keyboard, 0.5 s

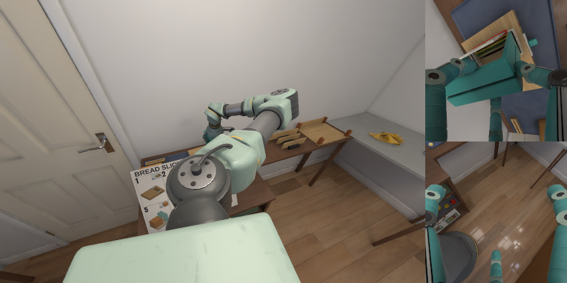R 413 299 -75, 38 67 64, 67 28 -69, 142, tips 0 -82 147, 71 41 147, -71 41 147. L 11 536 638, 1 95 30, 43 26 -86, 59, tips 0 35 146, 33 -19 146, -33 -20 146. Base. Head 80 40. Camera 709, 0 65 76, 100 0 0

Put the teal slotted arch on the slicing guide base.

L> a3 f3 w5 k2 l1 x15 index -1 -1 -1
